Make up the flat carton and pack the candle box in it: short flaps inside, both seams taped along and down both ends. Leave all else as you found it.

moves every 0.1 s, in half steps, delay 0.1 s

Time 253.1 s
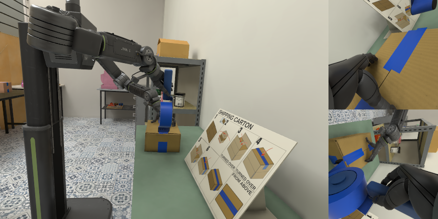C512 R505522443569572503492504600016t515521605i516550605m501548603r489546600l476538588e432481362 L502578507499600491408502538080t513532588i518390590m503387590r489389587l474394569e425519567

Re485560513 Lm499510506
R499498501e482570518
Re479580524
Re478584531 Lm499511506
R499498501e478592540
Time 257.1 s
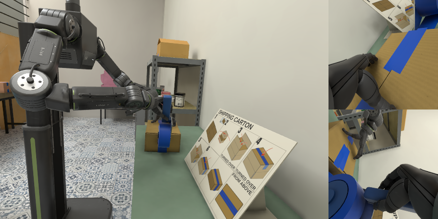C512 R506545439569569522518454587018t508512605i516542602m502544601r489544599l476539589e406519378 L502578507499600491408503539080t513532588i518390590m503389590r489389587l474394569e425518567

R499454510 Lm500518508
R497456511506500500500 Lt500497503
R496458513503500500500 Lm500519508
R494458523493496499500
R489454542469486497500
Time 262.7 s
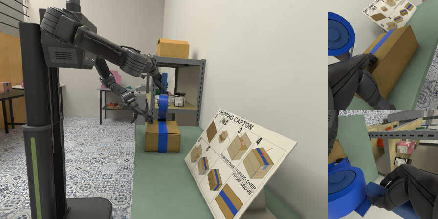C512 R502526526571569483492531595016t516516606i517545603m502543600r490540597l479536587e467492437 L469581514512598486409516539080t512531589i518390590m503388590r489389588l474394569e395520584

R501502490531500500500
R501508459545500500500 Lm500516507
R501516442548500500500e468566396
R500522441542500500500 Lm499516507
R497528452531500500500 Lm499516507
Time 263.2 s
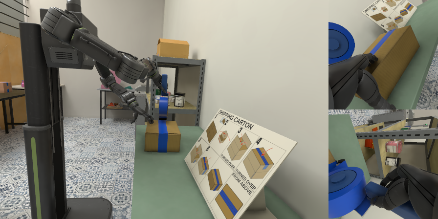C512 R502528523570571500492508599016t517516606i517546603m502543600r490540597l479536587e465499429 L469581514512598486410517539080t512531589i518390590m504389590r489389588l474394569e395520584

R498528467520500500500
R498524482511500500500 Lm500516507
hold
hold
R497500497 Lm500517507
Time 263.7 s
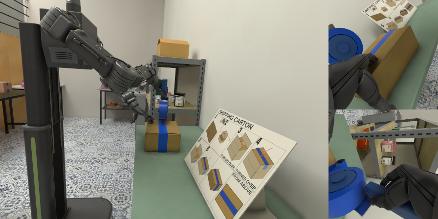C512 R502533518570571509492495600016t517516606i517546603m502543600r490540597l479536587e459506419 L469581514512598486410516539080t512531589i518390590m503389590r489389588l474394569e395520584

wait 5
R496498496 Lm500517508
hold
Lm500518508
hold
hold
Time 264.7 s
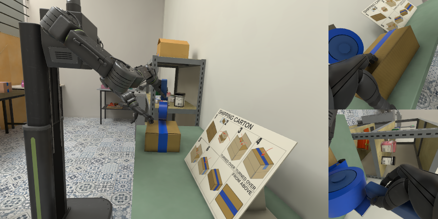C512 R502533518570571509492495600016t517516605i517546603m502543600r490540597l480536587e459507418 L469581514512598486410517539080t512531589i518390590m504389590r489389588l474394569e395520584

R497450494
R499408484
R500396452497500500500
R501418414494500500500
R502448378492498500500
R502470353490498501500 L493504499
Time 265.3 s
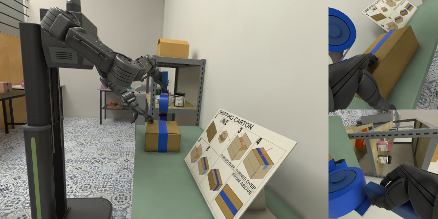C512 R502520512570571508492496600016t517516606i517546603m502543600r490540597l480536587e462501413 L469581514512598486410517539080t512531589i518390590m504389590r489389588l474394569e395520584

R503484340490498501500 L493482499m499518508
R503490335490498501500 L493454501
R503490335489498500500 L492428511501496501500
R501490335489498500500 L490408521503490497500m500505501
R501490335489498500500 L483398540504484490500m500488495
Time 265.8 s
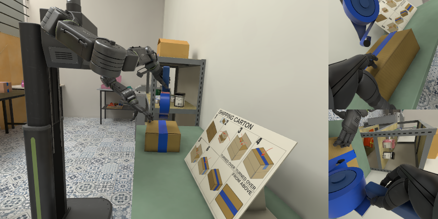C512 R503516482570571505490502600016t517516606i517546603m502543600r490540597l480536587e454492386 L468575515511599487409515539080t512531589i518390590m503405598r489389588l474394569e395517586

R502490333489498500500 L478394557506478486500m500484493
R503490335490498501500 L475392568506474480500
R503490335490500501500 L473396569506472480500
R503490335490500501500 L480424551504480484500m501497499
R503490343490500499500 L487456530
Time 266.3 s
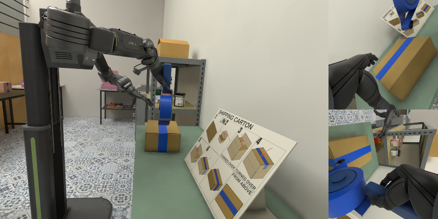C512 R504515449569572502489509599016t517516605i517546603m502543600r490540597l480536587e437478365 L465555525521597492406523526080t512531589i518390590m503391592r489389588l474394569e387508595

R502490384
R501492434
R500496475497500500500
hold
hold
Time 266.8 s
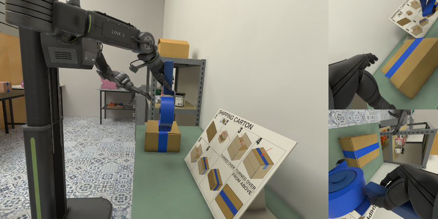C512 R505514428570572499488513599016t517516605i517546603m502543600r490540597l480536587e424471357 L464549529525597494406526522080t512531589i518390590m504389591r489389588l474394569e385505597

hold
R496508479509522508500
R497522458517544517500
R500532441524562524500
R500536435527568527500
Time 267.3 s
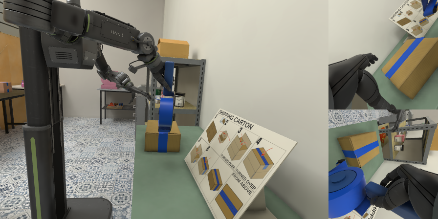C512 R505516425567574495497509600016t517516605i517546603m502543600r490540597l480536587e423470356 L464549529525597494406526522080t512531589i518390590m504389591r489389588l474394569e385505597

R500536432527570527500
R500538432528570525500
R500538432528572525500
R500538432530572527500
R501536431530572527500
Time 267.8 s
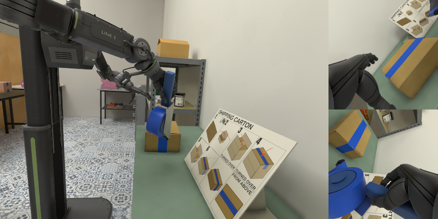C512 R505524411547587484543494590016t517516606i517546603m502543600r490540597l480536587e418469355 L464549529525597494406526522080t512531589i518390590m504389591r489389588l474394569e385505597

R501536428528572528500
R501536428528572528500
R500538429528572528500
R501538428530572527500
R501540431528570525500
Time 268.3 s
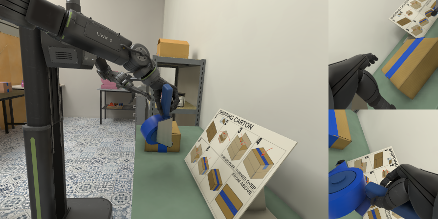C512 R505533397521597486582491557016t517516606i517546603m502543600r490540597l480536587e416468354 L464549529525597494406526522080t512531589i518390590m504389591r489389588l474394569e385505597

R500550435527564524500
R500564446521554521500
R498592462516538515500
R498610479e533544515
R496592493
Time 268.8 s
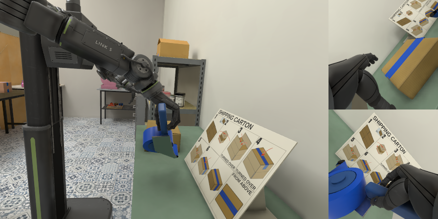C512 R505545385502600498598499518016t517516606i517546603m502543600r490540597l480536587e418471355 L464549529525597494406526522080t512531589i518390590m504389591r489389588l474394569e385505597

hold
hold
hold
hold
R497496503
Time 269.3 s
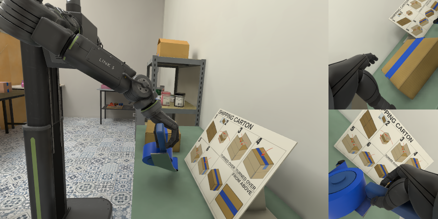C512 R505557383500600499599500514016t516516606i517546603m502543600r490540597l479536587e421476357 L464549529525597494406526522080t512531589i518390590m504389591r489389588l474394569e385505597

hold
hold
R499496504
hold
R497494506503502500500
hold
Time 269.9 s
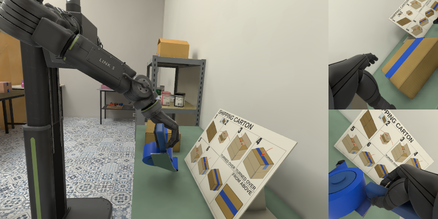C512 R505557384500600499599500515016t516516606i517546603m502543600r490540597l479536587e421476357 L464549529525597494406526522080t512531589i518390590m504389591r489389588l474394569e385505597

hold
hold
hold
R497508503t497521496i501500500m501505504r500508505l497511505
R497520503t499533490i500494498m501502503r500507505
R497534503t501542483i500488495m502498500r500504503l498510504
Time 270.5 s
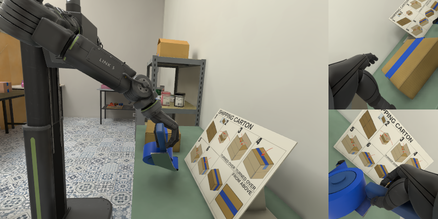C512 R505557384500600500599500514016t516516606i517546604m502544601r490541597l479537588e421476357 L464549529525597494406526522080t512531589i518390590m504389591r489389588l474394569e385505597

R497542503t500537485i499483493m501492496
R496556501t500534485i499481491m501490494
R496566501t499535485m501489494
R496576501
R497582503
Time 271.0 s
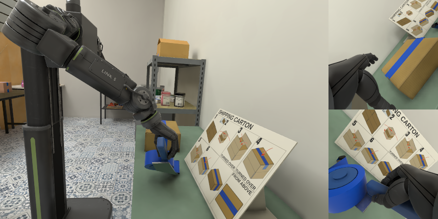C512 R505567384500600500599500514015t517522605i516551605m503548604r490546601l477547592e424481359 L464549529525597494406526522080t512531589i518390590m504389591r489389588l474394569e385505597

R499584501
R499584501
R496582501t499534485m500488493l500499500
R496576501
R496568501
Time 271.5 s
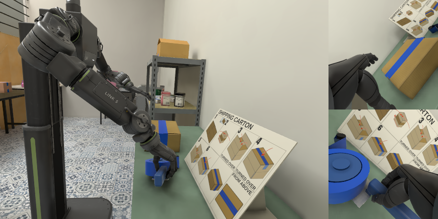C512 R505584384501600501599499514015t517522605i516551605m505549604r490546601l477547592e427492364 L464549529525597494406526522080t512531589i518390590m504389591r489389588l474394569e385505597

R497556500
R499536501
hold
Rm499487492l500501500
hold
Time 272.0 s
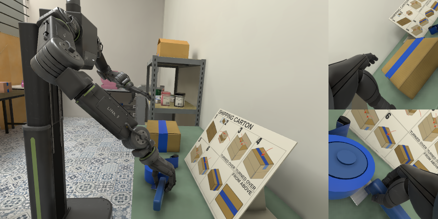C512 R505595384500600501599500514015t518522605i516551605m506549604r490546601l477546592e430499369 L464549529525597494406526522080t512531589i518390590m504389591r489389588l474394569e385505597

R497498500
Rt498534486i500483493m496486491
hold
Rm496484490l500499500
R496498499
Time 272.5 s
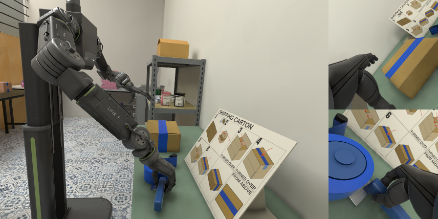C512 R505595384500600501599500513016t519521605i520551605m509549604r490546601l477547592e430499369 L464549529525597494406526522080t512531589i518390590m504389591r489389588l474394569e385505597

R496498499497498500500
Rm499487492
hold
hold
R499498501500500500500t498527491i496486495m500491495l500501500
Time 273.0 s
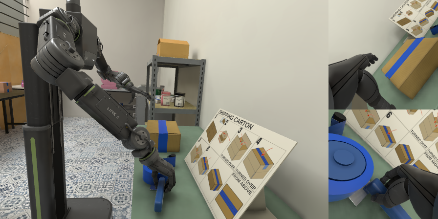C512 R505595384500600500599500514015t519521605i521550605m504547603r490546601l477546592e430499369 L464549529525597494406526522080t512531589i518390590m504389591r489389588l474394569e385505597

Rt499509498i498495498m500497498l500501500
Rt500499500i501500500m501500500r500501500
Rt500499500i502501500m501501500r500502500l500501500
Rt500499500i501502500m500502500r500503500l500502500
Rt500499500i501503500m500503500r500503500l500503500
